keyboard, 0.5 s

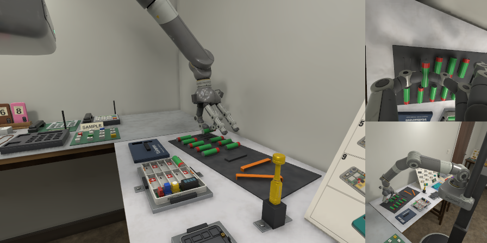R 104 225 766, 10 99 -13, 55 -17 -82, 10, tips 0 -19 158, 30 115 165, 0 14 161, -30 116 165. Camera 270, -1 24 97, 100 3 0

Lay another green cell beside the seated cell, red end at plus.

> a55 r8 s101 i2 q30 l1 x10 thumb 0 1 0 index 0 2 -1 ring 0 -5 3
